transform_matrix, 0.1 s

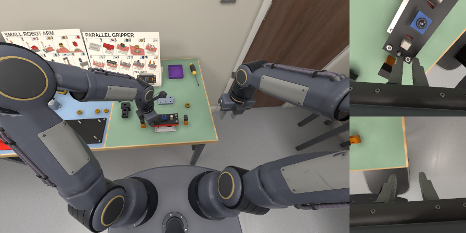R 337 -249 172, 0 0 -100, 0 -100 0, 40. L 384 88 78, 0 0 -100, -88 -47 0, 16. Base. Head -4 58. Camera 41 -6 671, 53 -4 -85, -7 -100 0
right matrix: 1.000 0.004 0.000 0.337 0.004 -1.000 0.002 -0.249 0.000 -0.002 -1.000 0.172; gripper: 0.040
left matrix: 0.471 -0.882 -0.002 0.384 -0.882 -0.471 0.003 0.088 -0.003 0.000 -1.000 0.078; gripper: 0.016
base: 0.000 0.000 0.000
head: -0.071 1.014

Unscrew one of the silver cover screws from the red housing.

left matrix: 0.473 -0.881 -0.002 0.384 -0.881 -0.473 0.003 0.087 -0.003 0.000 -1.000 0.079; gripper: 0.008
